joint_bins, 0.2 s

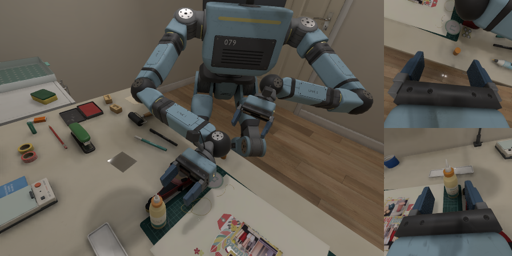R joints 60 23 -67 74 -17 -85 -93, 818 -262 87, 76 -62 -21, -63 -77 0, 66. L joints 63 22 -76 111 28 -67 -127, 580 -40 110, 65 -45 -61, -57 -82 0, 94. Torso joints 150. Camera 1094 -244 493, -79 2 -61, -2 100 6

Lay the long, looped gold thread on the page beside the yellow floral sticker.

128 128 137 135 151 130 114 180 131 140 132 142 136 124 127 254 127
